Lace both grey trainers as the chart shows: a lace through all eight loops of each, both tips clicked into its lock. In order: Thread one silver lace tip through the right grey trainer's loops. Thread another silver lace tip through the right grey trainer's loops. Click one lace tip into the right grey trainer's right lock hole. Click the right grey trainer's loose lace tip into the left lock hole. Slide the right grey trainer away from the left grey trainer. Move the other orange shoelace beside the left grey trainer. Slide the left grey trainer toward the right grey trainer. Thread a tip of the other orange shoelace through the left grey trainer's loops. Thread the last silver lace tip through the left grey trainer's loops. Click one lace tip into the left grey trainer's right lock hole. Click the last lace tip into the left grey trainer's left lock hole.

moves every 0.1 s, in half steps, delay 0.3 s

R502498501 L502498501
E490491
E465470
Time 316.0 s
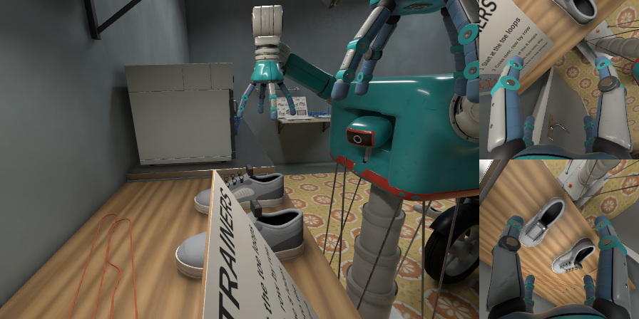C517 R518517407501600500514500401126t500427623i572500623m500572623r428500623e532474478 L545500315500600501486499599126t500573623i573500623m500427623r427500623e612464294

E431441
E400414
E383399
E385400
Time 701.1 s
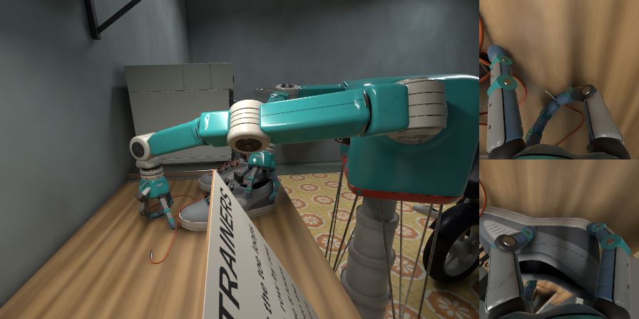C517 R511576407480592465589502455086t500446624i560500623m500546623r442500624e546511491 L438588400500600499430499428000t500505611i590500613m500491611r406500611e505519377

Rt501530496i448504490m512456483r534504497 L507464498t500494495m500510493
Rt501530496i448504490m512456483r534504497 L506476500t500493494m500511492r502500501
Rt501530496i448504489m512456483r534504497
Rt501530496i447504489m512456483r534504497 L503496499t500492493i503500498m500513490r501500501
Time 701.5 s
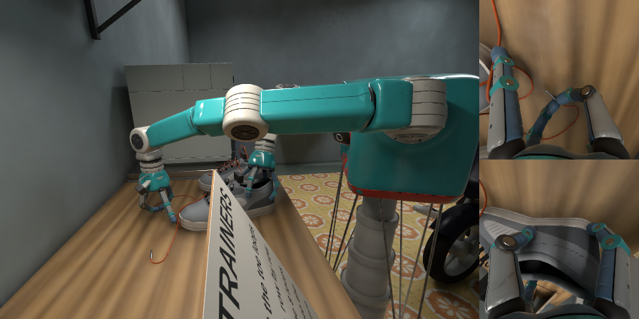C517 R511576407480592465589502455086t500446624i560500623m500546623r442500624e546510491 L439581399500600499430499428000t500505611i588500615m500491611r407500612e504510371

Rt501530496i448504489m512456483r534504497 Lr504500503
Rt501530496i448504489m512456483r534504497 Lt500491493i502500498m500514489
Rt501530496i448504489m512456483r534505497 L500486500500502500500t500491492i501500499m500515488r502500502
Rt501530496i448504489m512456483r534505497 L501470498500508500500t500490491m500516487r502500501
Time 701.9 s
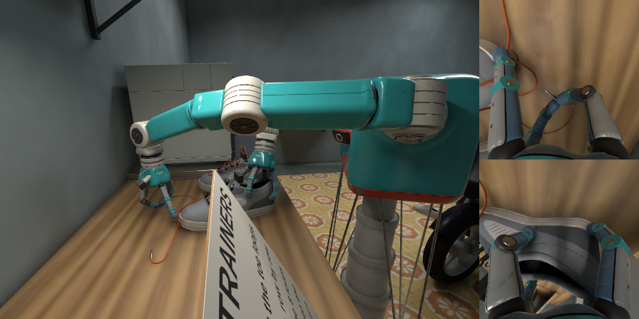C517 R511576407480592465589502455086t500446624i560500623m500546623r442500624e546510491 L439579399500600499430499428000t500504611i588500615m500491611r409500613e503508370

Rt501530495i448504489m512456483r534505497 L510444497500516500500i497500502
Rt501530496i447504489m512456483r534505497 L520426497501524498500t500489491i496500503m500517486
Rt501530496i448504489m512456483r534505497 L540420502503528497500t500489490i496500503m500518485r503500502
Rt501530496i448504489m512456483r534505497 L558428510507530492500
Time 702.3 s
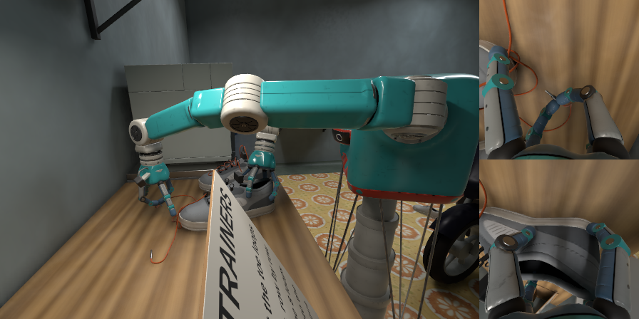C517 R511576407480592465589502455086t500446624i560500623m500546623r442500624e546510491 L439577399500600499429499430000t500504611i590500614m500491611r412500615e504507370

Rt501530496i448504489m512456483r534505497 L575444516517530483500t500488489m500519483r504500502
Rt501530496i447504489m512456483r534505497 L586466520525530473500
Rt501530496i447504488m512456483r534505497 L588490515531522468500t500487488m500520482r503500501
Rt501530495i448504489m512456483r534505497 L585508507532512471500m500521481r502500501
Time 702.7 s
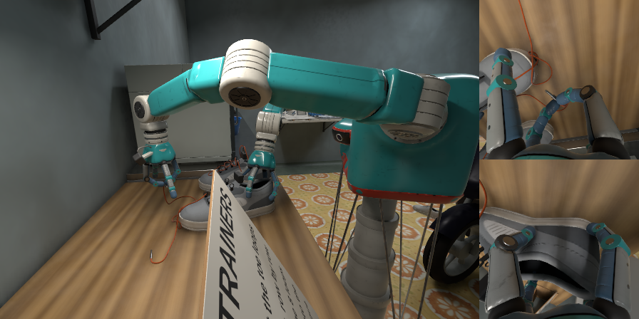C517 R511576407480592465589502455086t500446624i560500623m500546623r442500624e546510491 L449560401504600503415505448000t500504611i586500617m500491611r416500618e506490358

Rt501530496i448504489m512456483r534505497 L575520493532498477500t500486487i499500500m500522480
Rt501530496i449504490m512456483r534505497 L564524481529488485500
Rt501530496i448504489m512456483r534505497 L547520481522488491500t500485485i498500501m500523478r502500501
Rt501530496i448504489m512456483r534505497 L528512487515492495500i496500502m500523477
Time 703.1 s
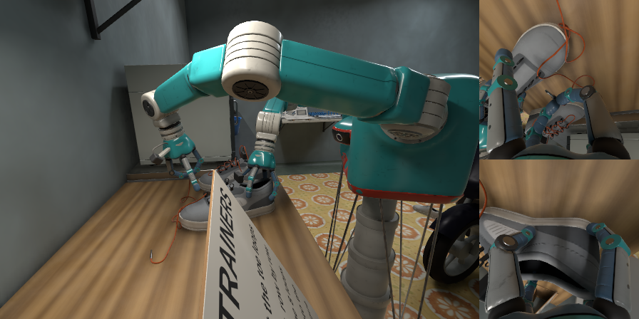C517 R511576407481592465589502455086t500446624i560500623m500546623r442500624e546510491 L467559404525594523412532464000t500504611i585500617m500491611r419500619e508491343

Rt501530496i449504490m512456483r534505497 L515506495508494496500t500484484i495500503m500524476r502500501
Rt501530496i448504489m512456483r534505497 L505500498503498499500
Rt501530496i448504489m512456483r534505497 Lt500484483i496500502m500525474r502500501
Rt501530496i448504489m512456483r534505497
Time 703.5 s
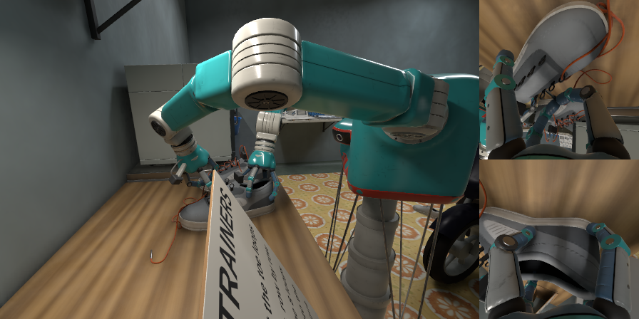C517 R511576407480592465589502455086t500446624i560500623m500546623r442500624e546510491 L476563401528588538417542463000t500504611i582500619m500492611r421500620e511493333

Rt501530496i448504489m512456483r534505497 Lt500483483i497500501r502500501
Rt501530496i447504489m512456483r534505497
Rt501530496i448504489m512456483r534505497
Rt501530496i448504489m512456483r534505497 L501500498
Rt501530496i448504489m512456483r534505497
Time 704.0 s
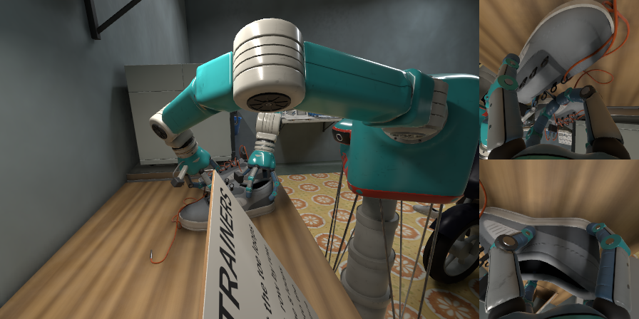C517 R511576407480592465589502455086t500446624i560500623m500546623r442500624e546510491 L476563401528588538418543463000t500504611i576500621m500491611r423500621e511494333

Rt501530496i447504489m512456483r534505497
Rt501530496i448504489m512456483r534505497
Rt501530496i448504489m512456483r534505497
Rt501530496i448504489m512456483r534505497 L504498499
Rt501530496i448504489m512456483r534505497 L507500498
Rt501530496i448504489m512456483r534505497 L511504493502498501500
Rt501530496i448504489m512456483r534505497 L514508490504496501500
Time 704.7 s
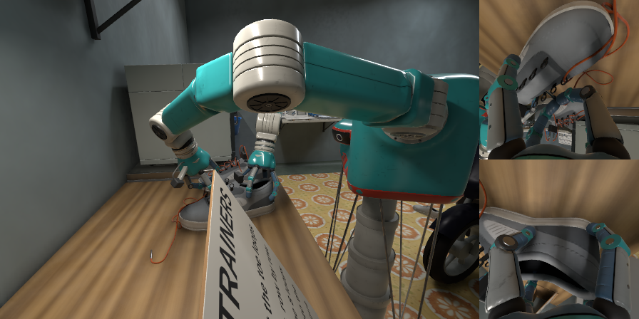C517 R511576407480592465589502455086t500446624i560500623m500546623r442500624e546510491 L476563401529588538418543463000t500504611i576500621m500491611r423500621e511494333

Rt501530496i447504489m512456483r534505497 L517508489504496501500
Rt501530496i448504489m512456483r534505497 L513506492504498501500
Rt501530496i449504490m512456483r534505497 L508504495
Rt501530496i448504489m512456483r534505497
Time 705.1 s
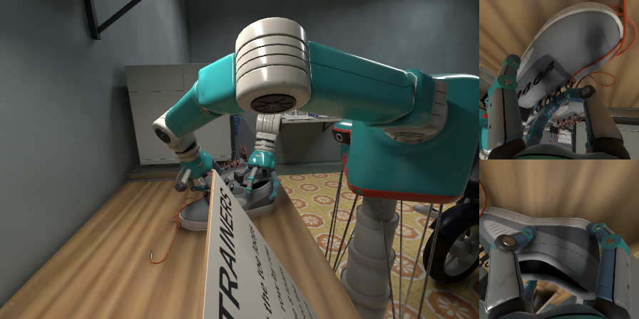C517 R511576407480592465589502455086t500446624i560500623m500546623r442500624e546510491 L479565399527587541418543462000t500504611i576500621m500491611r423500621e512494329

Rt501530496i448504489m512456483r534505497
Rt501530496i448504489m512456483r534505497
Rt501530496i448504489m512456483r534505497
Rt501530496i448504489m512456483r534505497 L504498495
Rt501530496i448504489m512456483r534505497 L505498487
Rt501530496i447504489m512456483r534505497 L507500481
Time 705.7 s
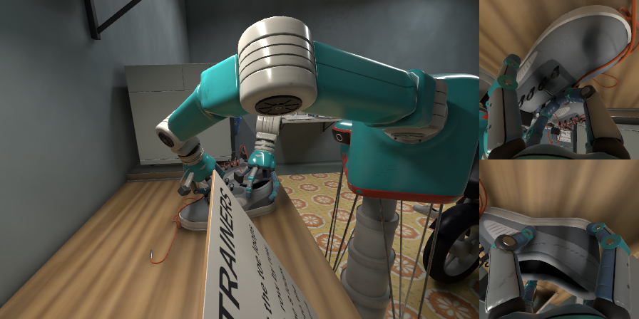C517 R511576407480592465589502455086t500446624i560500623m500546623r442500624e546510491 L480566399527587541418543462000t500504611i576500621m500491611r423500621e513494328

Rt501530496i448504489m512456483r534505497 L511502483498500499500
Rt501530496i448504489m512456483r534505497 L512504485498502499500
Rt501530496i448504489m512456483r534505497 L512504490498502499500
Rt501530496i448504489m512456483r534505497 L510502491
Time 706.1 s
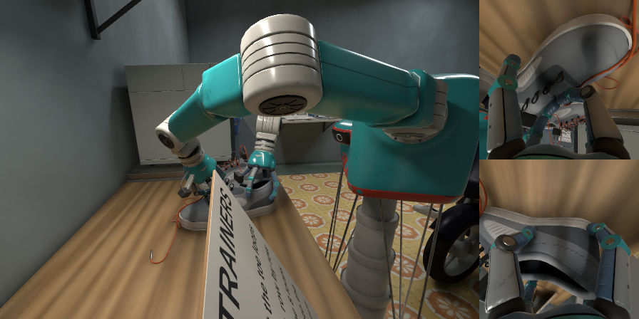C517 R511576407480592465589502455086t500446624i560500623m500546623r442500624e546510491 L481567396527587541418543462000t500504611i576500621m500491611r423500621e514494326

Rt501530496i450504490m512456483r534505497 L505496491498502499500
Rt501530496i449504490m512456483r534505497 L503494492492506497500
Rt501530496i449504490m512455482r534505497 L501494496485510495500
Rt501530496i447504489m512454482r534505497 L500496500479514493500
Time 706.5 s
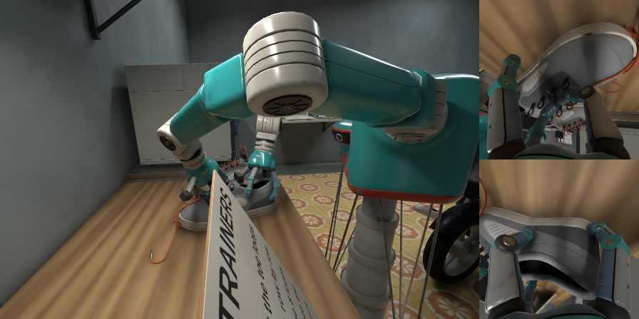C517 R511576407480592465590502456086t500446624i560500623m500546623r442500624e546510491 L482568394528587540418543462000t500504611i576500621m500492611r423500621e514494325

Rt501530496i446504488m512455482r534505497 L502498501479516493500
Rt501530496i446504488m512456483r534505497 L504498501483512494500
Rt501530496i446504488m512456483r534505497 L503498499491506497500
Rt501530496i447504488m512456483r534505497
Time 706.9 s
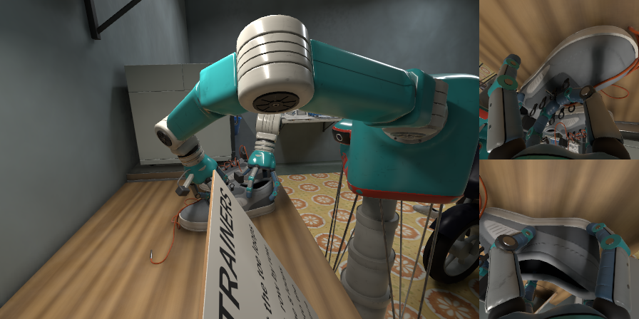C517 R511576407481592465590502456086t500446624i559500623m500545623r442500624e546510491 L482568393534590527417543464000t500504611i576500621m500492612r424500621e512494329

Rt501530496i446504488m512456483r534505497
Rt501530496i447504488m512456483r534505497
Rt501530496i447504488m512456483r534505497
Rt501530496i447504488m512456483r534505497
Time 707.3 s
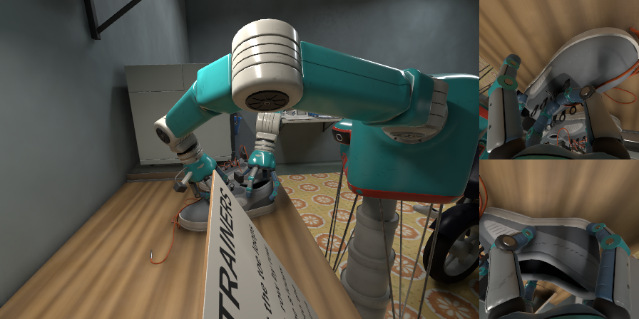C517 R511576407481592465590502456086t500446624i559500623m500545623r442500624e546510491 L483568393537591520416542465000t500504611i576500621m500492612r424500621e510493334

Rt501530496i447504488m512456483r534505497
Rt501530496i447504488m512456483r534505497
Rt501530496i446504488m512456483r534505497
Rt501530496i446504488m512456483r534505497 L502496501t500488489m500518484
Rt501530496i446504488m512456483r534505497 L501498503498502499500t500497498m500505497
Rt501530496i447504488m512456483r534505497 Lt500501500m500499500
Rt501530496i446504488m512456483r534505497 L501498503498502499500t500503500m500498500
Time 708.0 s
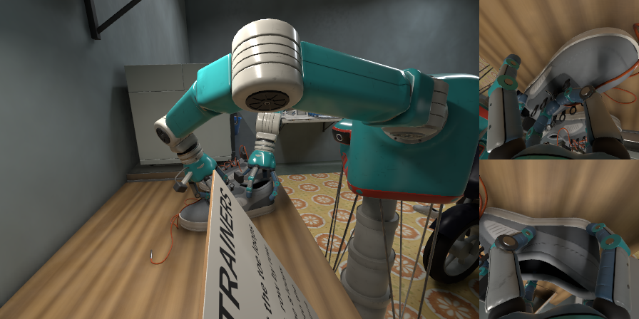C517 R511576407481592465590502456086t500446624i559500623m500546623r442500624e546510491 L483568393537591520416542465000t500504611i576500621m500492612r424500621e510493334

Rt501530496i446504487m512456483r534505497 L501498503t500504500m500496500
Rt501530496i446504487m512456483r534505497 L498498506t500507500i503500499m500494500r498500499
Rt501530496i446504487m512456483r534505497 L496500511t500506500i510500494m500497500r490500495
Rt501530495i446504487m512456483r534505497 L495502515i514500492r486500492
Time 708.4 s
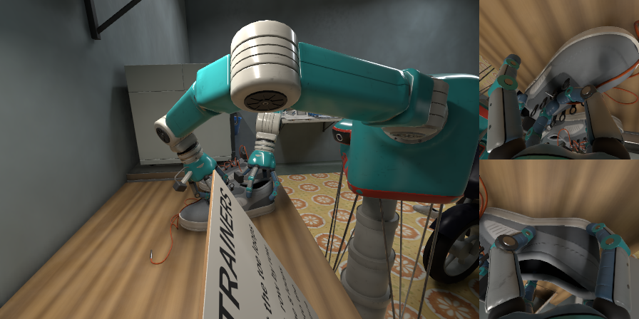C517 R511576407481592465590502456086t500446624i559500623m500546623r442500624e546510491 L483568393538591519416542466002t500506612i576500621m500491612r424500621e510494335

Rt501530496i446504487m512456483r534505497 L495500515i513500491r487500492
Rt501530496i445504486m512456483r534505497 Li511500492r490500493
Rt501530496i444504486m512456483r534505497 Lr493500494
Rt501530495i444504485m512456483r534505497
